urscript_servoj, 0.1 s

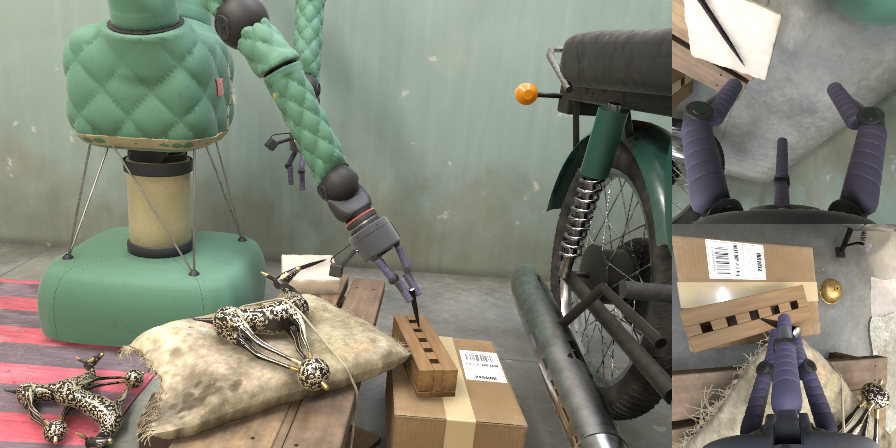R joints 36 81 38 22 13 -15 -89, 640 -452 307, 60 -28 -75, 34 -76 55, 11. L joints -9 50 61 68 91 -18 -26, 391 5 399, 6 -4 -100, -83 55 -7, 92. Torso joints 22. Camera 547 -1418 706, -5 96 -27, 100 7 5
servoj([0.6367, 1.4194, 0.6641, 0.3873, 0.2199, -0.2551, -1.5614]) # right
rq_move(226) # right
servoj([-0.1633, 0.8748, 1.0646, 1.1851, 1.5818, -0.3135, -0.4504]) # left
rq_move(24) # left
set_torso([0.022])

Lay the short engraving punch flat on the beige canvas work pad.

servoj([0.6193, 1.3027, 0.8100, 0.4257, 0.3377, -0.3839, -1.3045]) # right
rq_move(255) # right
